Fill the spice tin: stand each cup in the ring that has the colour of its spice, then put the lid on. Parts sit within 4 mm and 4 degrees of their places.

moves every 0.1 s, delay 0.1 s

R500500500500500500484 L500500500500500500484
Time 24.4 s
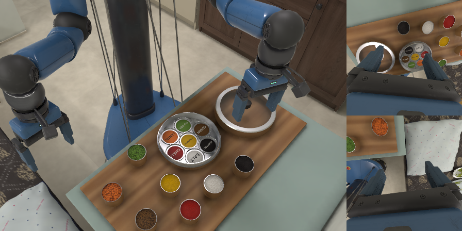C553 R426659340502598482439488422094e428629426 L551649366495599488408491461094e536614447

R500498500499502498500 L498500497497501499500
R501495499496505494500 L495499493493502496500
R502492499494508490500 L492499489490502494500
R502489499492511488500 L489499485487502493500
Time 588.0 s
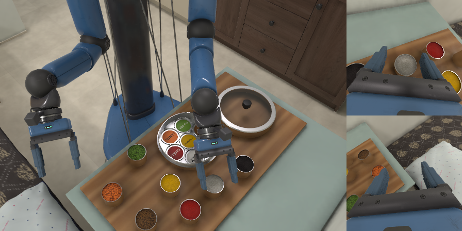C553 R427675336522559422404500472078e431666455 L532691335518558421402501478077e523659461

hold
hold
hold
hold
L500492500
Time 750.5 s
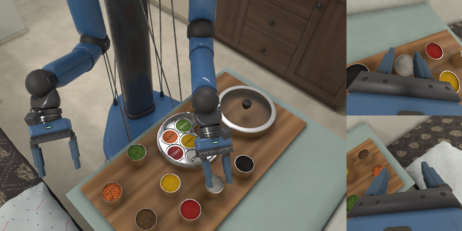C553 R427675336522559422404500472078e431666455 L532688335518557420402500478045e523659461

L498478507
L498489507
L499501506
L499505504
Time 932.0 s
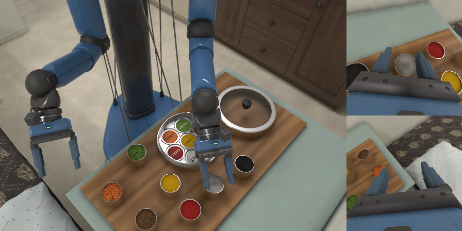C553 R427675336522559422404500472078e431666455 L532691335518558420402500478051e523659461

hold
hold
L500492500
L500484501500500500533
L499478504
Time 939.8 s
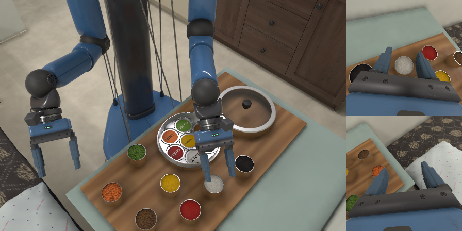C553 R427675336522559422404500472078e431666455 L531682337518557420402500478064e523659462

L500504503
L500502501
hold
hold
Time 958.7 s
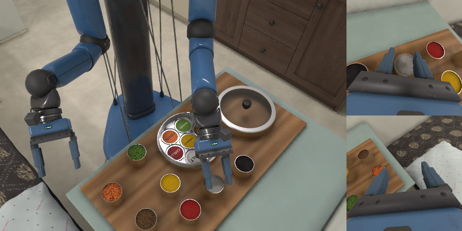C553 R427675336522559422404500472078e431666455 L532691334518557420402500478045e523659461

L500484501500500500533
L499479504
L498478507
L498489508
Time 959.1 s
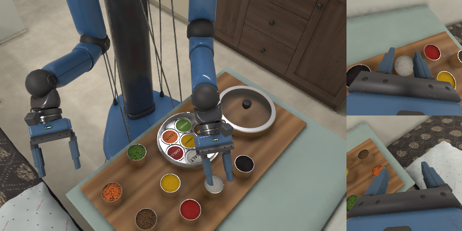C553 R427675336522559422404500472078e431666455 L532685335518557420402500478045e523659462

L499501506
L500504503
L500502501
hold
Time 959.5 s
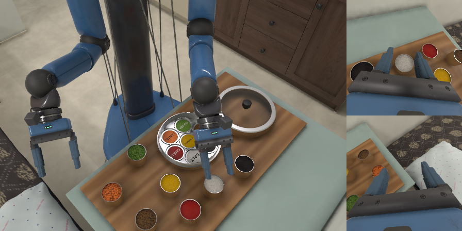C553 R427675336522559422404500472078e431666455 L531683338518557420402500478059e523660464

hold
hold
hold
L501506497
L501512494
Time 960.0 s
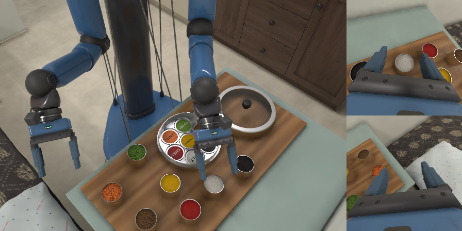C553 R427675336522559422404500472078e431666455 L531684338518557420402500478078e523660464

L501514494
L501512495
L501509496
L501505497500500500467
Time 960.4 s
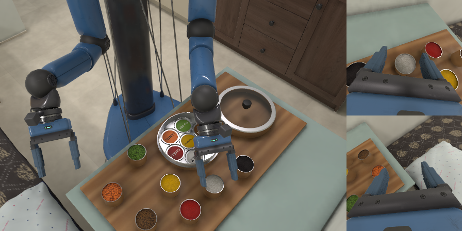C553 R427675336522559422404500472078e431666455 L532689335518557420402500478078e523659462

L501503498
L500502499
hold
hold
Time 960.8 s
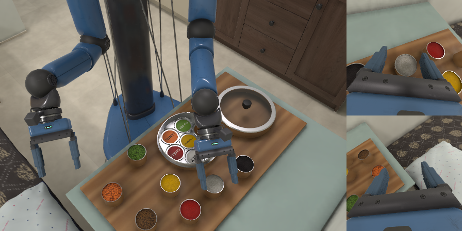C553 R427675336522559422404500472078e431666455 L532691334518557420402500478074e523659461

hold
hold
hold
hold
L500492501
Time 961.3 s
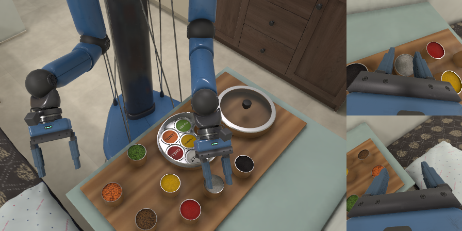C553 R427675336522559422404500472078e431666455 L532691334518557420402500478045e523659461

L500484501500500500533
L499479504
L498478507
L498489508
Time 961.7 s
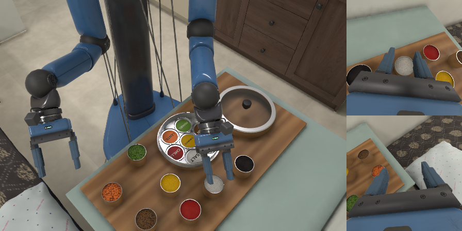C553 R427675336522559422404500472078e431666455 L532684336518557420402500478045e523659462

L499501506
L500504504
hold
hold
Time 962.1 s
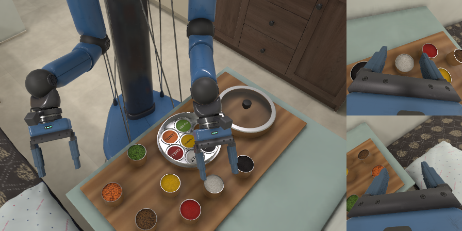C553 R427675336522559422404500472078e431666455 L531683338518557420402500478078e523660464

hold
L500500500
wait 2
L500506497
L501512494
L502514494
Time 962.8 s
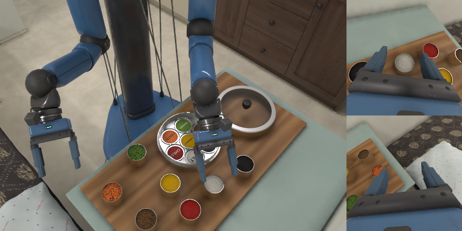C553 R427675336522559422404500472078e431666455 L531685337518557420402500478078e523660464

L501513494
L500509496
L500505497500500500467
L500503499
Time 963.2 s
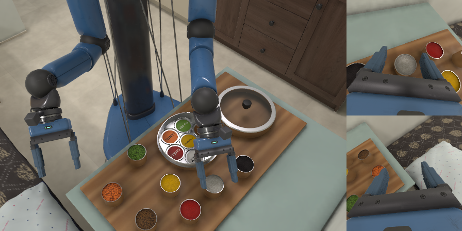C553 R427675336522559422404500472078e431666455 L532690335518557420402500478078e523659462

L501502499
hold
L500500500
hold
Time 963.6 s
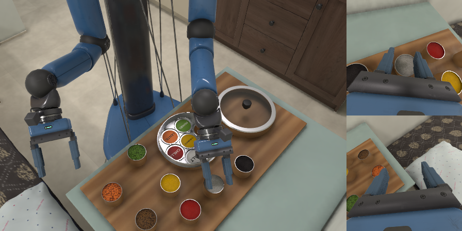C553 R427675336522559422404500472078e431666455 L532691334518557420402500478045e523659461

hold
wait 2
L500492500
L500484501500500500533
L499478505
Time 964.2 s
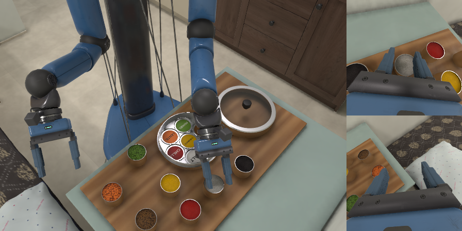C553 R427675336522559422404500472078e431666455 L532690334518558420402500478045e523659461

L498478508
L498489508
L499501506
L500504503
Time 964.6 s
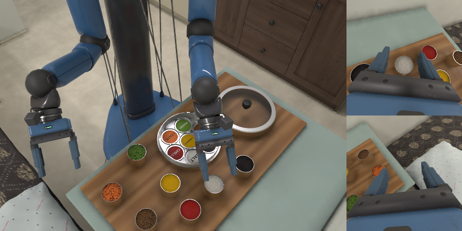C553 R427675336522559422404500472078e431666455 L531682337518557420402500478075e523659463

L500502501
hold
hold
L501506497
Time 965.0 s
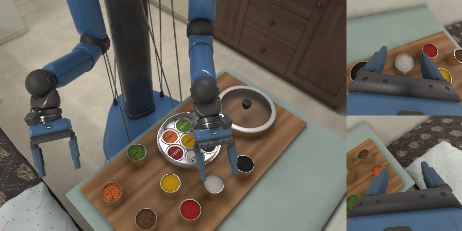C553 R427675336522559422404500472078e431666455 L531684338518558420402500478078e523660464

L501512494
L501514494
L501512495
L501509496
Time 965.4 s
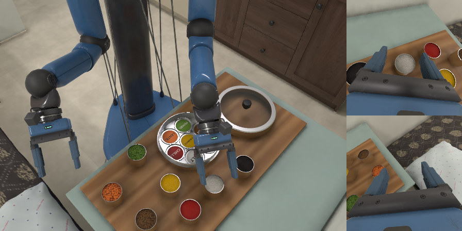C553 R427675336522559422404500472078e431666455 L531688336518558420402500478078e523659463

L501506497500500500467
L500503498
L500502499
hold
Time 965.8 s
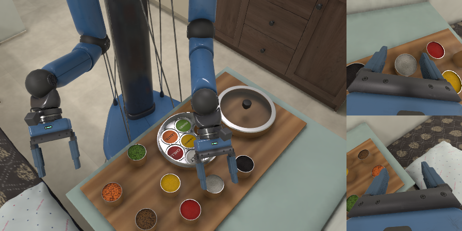C553 R427675336522559422404500472078e431666455 L532691335518558420402500478078e523659461

hold
hold
hold
hold
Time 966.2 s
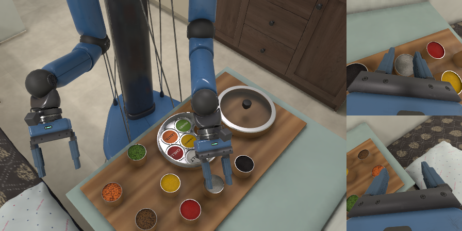C553 R427675336522559422404500472078e431666455 L532691334518558420402500478045e523659461

hold
L500492500
L500484501500500500533
L499478504
L498478508
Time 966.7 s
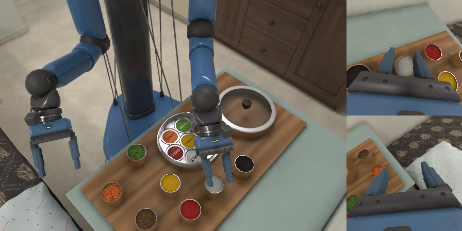C553 R427675336522559422404500472078e431666455 L532687335518558420402500478045e523659461

L498489508
L499501506
L500504503
hold
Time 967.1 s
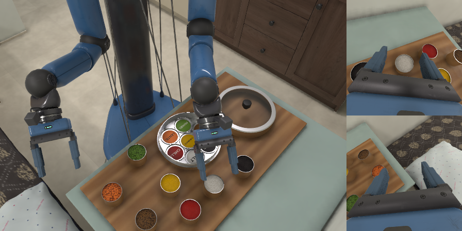C553 R427675336522559422404500472078e431666455 L531683338518558420402500478078e523660464

hold
L500500501
hold
hold
hold
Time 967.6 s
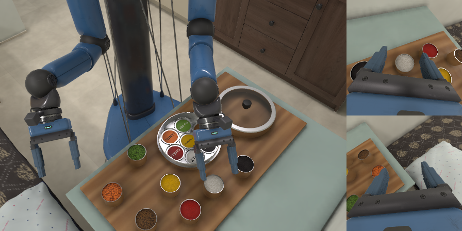C553 R427675336522559422404500472078e431666455 L531684338518558420402500478078e523660464

L500506497
L501512494
L501514493
L501512494
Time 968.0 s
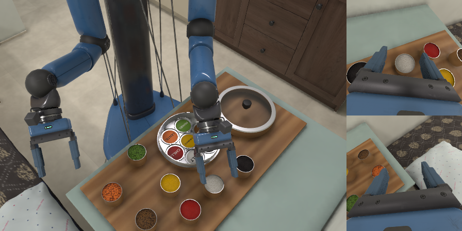C553 R427675336522559422404500472078e431666455 L531687336518558420402500478078e523659463

L501509496
L501506497500500500467
L500504499
hold
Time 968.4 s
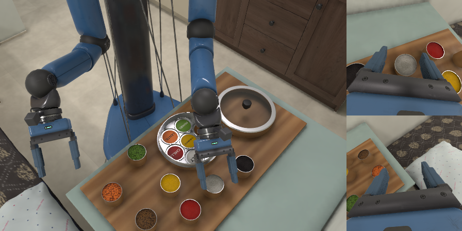C553 R427675336522559422404500472078e431666455 L532691334518558420402501478078e523659461

L500500500
hold
hold
L500500500
